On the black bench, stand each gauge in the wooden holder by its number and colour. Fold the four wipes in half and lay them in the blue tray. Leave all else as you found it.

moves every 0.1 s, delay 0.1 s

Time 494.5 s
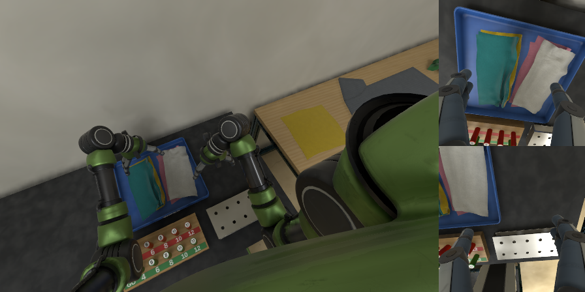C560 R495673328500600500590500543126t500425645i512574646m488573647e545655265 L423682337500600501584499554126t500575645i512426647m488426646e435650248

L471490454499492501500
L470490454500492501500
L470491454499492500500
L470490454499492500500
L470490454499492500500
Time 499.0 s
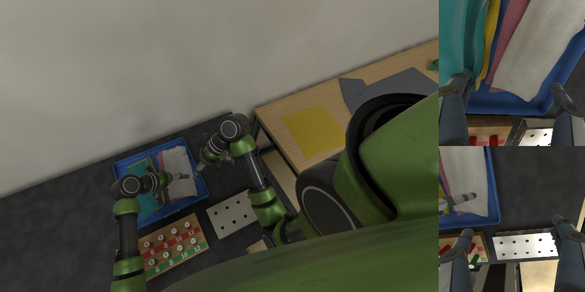C560 R494673328500600500590500543126t500425645i512574646m488573647e545655266 L451702319517598513578479559126t500575645i512426646m488426646e445655216

L507503502
L507502502
L506501502
L506501503
L506501502
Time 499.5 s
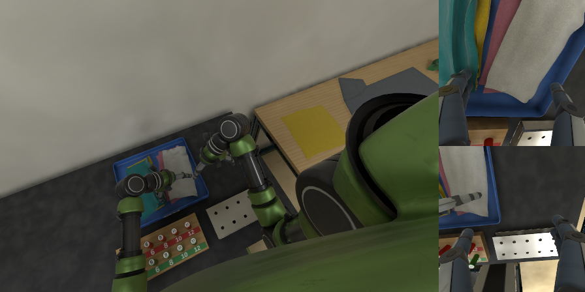C560 R494673328500600500590500543126t500425645i512574646m488573647e545655266 L454703320517598513578479559126t500575645i512426646m488426646e445655217

L507501502
L506501501
L505500501
hold
L501500500
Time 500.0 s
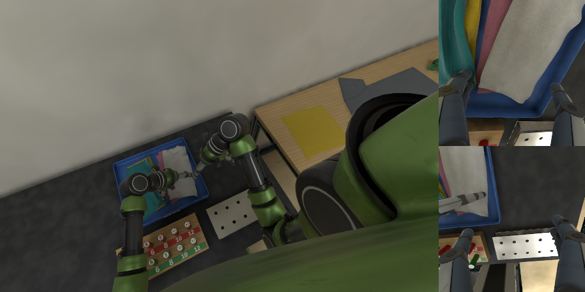C560 R494673328500600500590500543126t500425645i512574646m488573647e545655266 L456704321517598513578479559126t500575645i512426646m488426646e445655218

hold
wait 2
L501499499
L502498500
L504496500
L504493501
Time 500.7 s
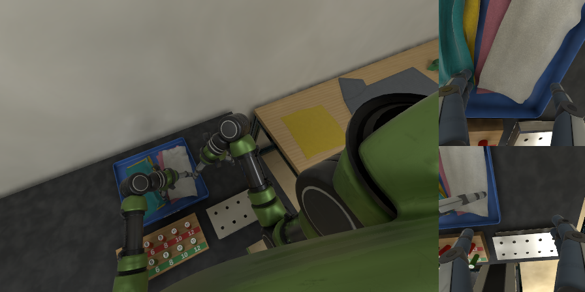C560 R494673328500600500590500543126t500425645i512574646m488573647e545655266 L456704321517598513578479559126t500575645i512426646m488426646e445655218

L503489500
L501485500
L497482498
L493480496
L487479493
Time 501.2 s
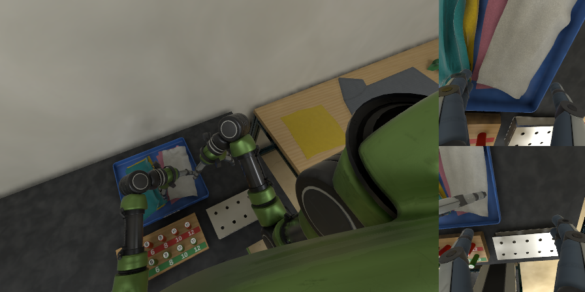C560 R494673328500600500590500543126t500425645i512574646m488573647e545655266 L457699322517598513578479559126t500575645i512426646m488426646e445655218

L484479490
L481479489
L479479488
L474479487499499501500
L469480484498497502500
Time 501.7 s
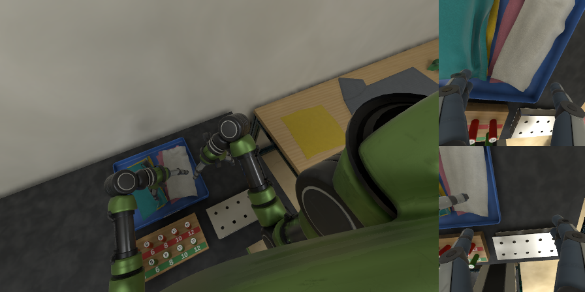C560 R494673328500600500590500543126t500425645i512574646m488573647e545655266 L450690318517598513578479559126t500575645i512426646m488426646e445655217

L462483480497495502500
L457486476497494503500
L453489474496494504500
L452489473496494504500
L452490473496494504500
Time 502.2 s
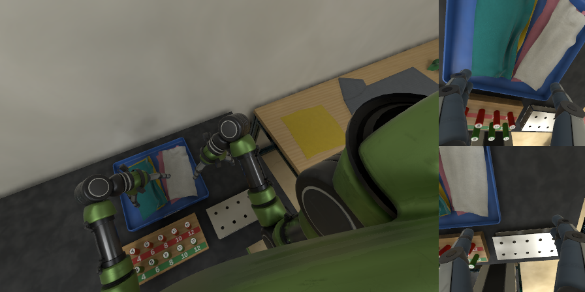C560 R494673328500600500590500543126t500425645i512574646m488573647e545655266 L434683310513598511574483565126t500575645i512426646m488426646e446655216

L451490474496493504500
L451490474496493504500
L451489473496493504500
L451489473496494504500
L451489473496494504500
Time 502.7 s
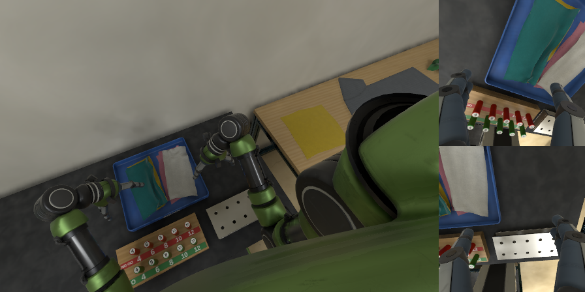C560 R494673328500600500590500543126t500425645i512574646m488573647e545655266 L413679299508599507568490573126t500575645i512426646m488426646e446655218

L451490473495493504500
L453490474495493504500
L460491478496494504500
L469493483497496503500
L481496490
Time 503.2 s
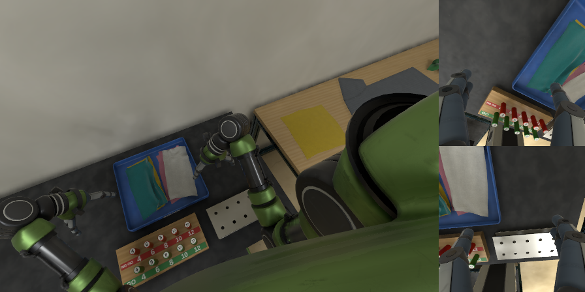C560 R494673328500600500590500543126t500425645i512574646m488573647e545655266 L392675288502600502561497579126t500575645i512426646m488426646e441655223

hold
L498499498
L501499499500500501500
hold
hold
